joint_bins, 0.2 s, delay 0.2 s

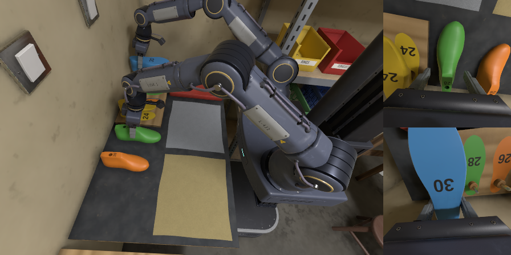R joints 12 55 -12 49 -6 60 -17, 657 -402 878, 18 0 -98, 0 100 0, 56. L joints -29 69 -12 61 -15 51 37, 614 -25 826, 17 2 -98, -8 100 1, 78. Torso joints 492. Base. Camera 423 419 1414, -6 -62 -78, -99 -4 10

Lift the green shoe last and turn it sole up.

129 131 128 130 128 123 128 108 129 133 128 127 128 123 129 182 128 128 128 128
